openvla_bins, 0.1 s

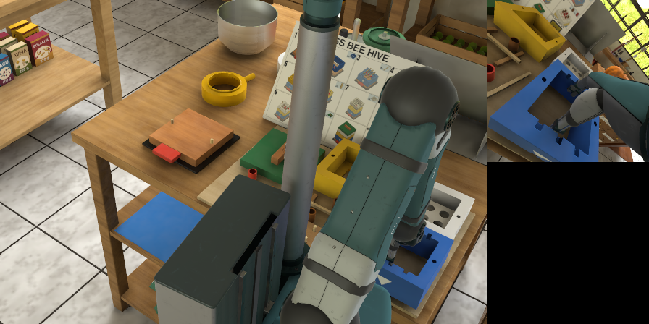R 344 196 1281, -3 74 67, 59 -53 61, 84, tips 16 1 126, 21 101 126, 4 100 127. Base. Camera 1053, 4 -75 -66

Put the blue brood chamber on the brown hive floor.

128 121 125 128 127 128 255 128 128 128 128 128 128 128 128 128 128 128 128
